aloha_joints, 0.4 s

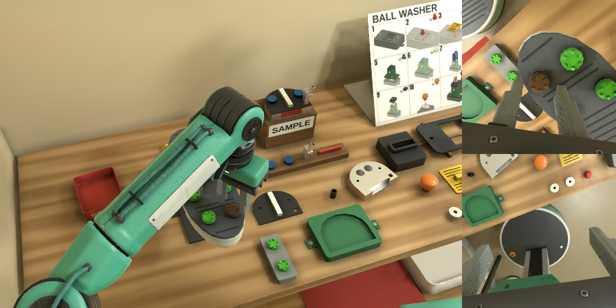R joints 129 29 -82 87 -54 115 -111, 486 -121 395, 0 0 -100, 0 -100 0, 110. L joints 128 70 -95 120 117 -110 16, 415 353 226, 0 -1 -100, 62 79 0, 36. Torso joints 449. Base. Camera -136 428 934, 68 -9 -72, -13 -99 0
[2.231, 1.230, -1.655, 2.090, 2.045, -1.911, 0.271, 0.32, 2.245, 0.500, -1.439, 1.524, -0.948, 2.010, -1.934, 1.00, 0.449, 0.000, 0.000, 0.000]

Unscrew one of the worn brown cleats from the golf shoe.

[2.202, 1.250, -1.670, 2.126, 2.010, -1.883, 0.342, 0.32, 2.245, 0.500, -1.439, 1.524, -0.948, 2.010, -1.934, 1.00, 0.450, 0.000, 0.000, -0.001]
